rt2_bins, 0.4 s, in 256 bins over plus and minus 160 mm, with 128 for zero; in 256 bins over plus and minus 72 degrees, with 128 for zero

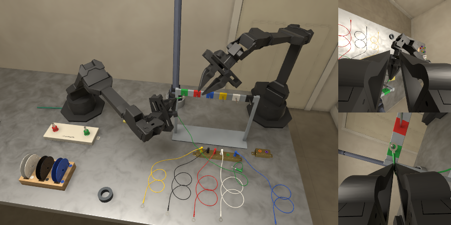R 257 -5 245, -91 42 -4, 19 31 -93, 2. L 360 87 379, 41 -66 -63, -15 -73 66, 16. Camera 993 6 889, -72 -3 -70, -4 100 0

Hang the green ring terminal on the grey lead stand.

0 123 128 127 128 128 128 255 128 128 128 128 128 128 192
